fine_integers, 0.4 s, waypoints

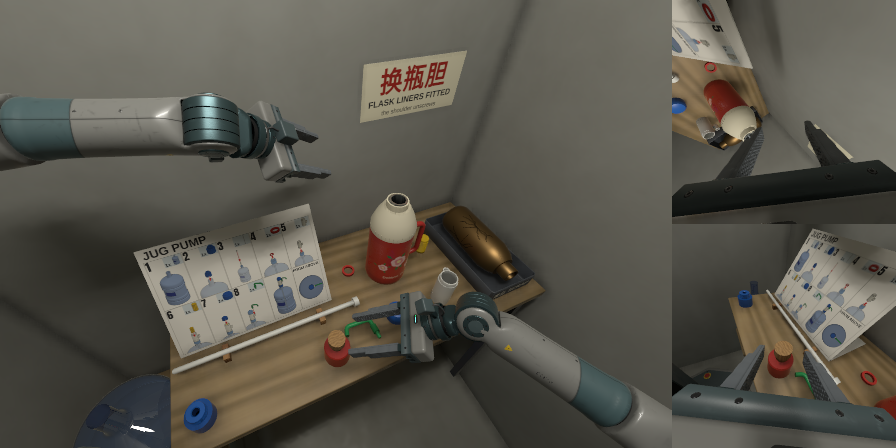R 417 -7 129, 2 82 -58, 100 -3 0, 71. L 667 111 433, 69 -43 -57, 72 42 56, 76. Base. Camera 136 9 766, 70 8 -71, 12 -99 0
41717,-667,12862,-16724,-16291,-8689,7125,66705,11141,43297,13269,17337,1076,7582,0,0,0

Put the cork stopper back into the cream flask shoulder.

41799,4379,9131,-16728,-16284,-8687,7125,66691,11155,43256,13267,17335,1070,7582,-5,-4,2
